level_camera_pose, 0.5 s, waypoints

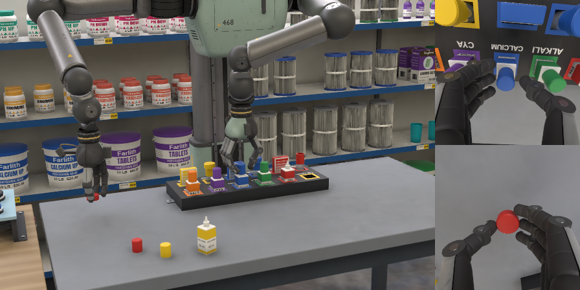R -356 547 1610, 0 100 -1, 7 1 100, 30, tips 0 -24 145, 23 18 146, 0 23 147, -23 19 146. L 58 510 1717, 0 100 0, 94 0 33, 35, tips 0 27 145, 23 -25 146, 0 -26 147, -23 -25 146. Base. Camera 608, -1 25 97, 100 3 0
R411637653500600499507501600030t500500500i500500500m500500500r500500500 L514628679500600500594500533035t500500500i500500500m500500500r500500500 B500500500

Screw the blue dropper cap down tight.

R411637653500600499507501600015t500503499m500495499 L514627679499600500542500591000t500470488i500519495m500520495r500518496
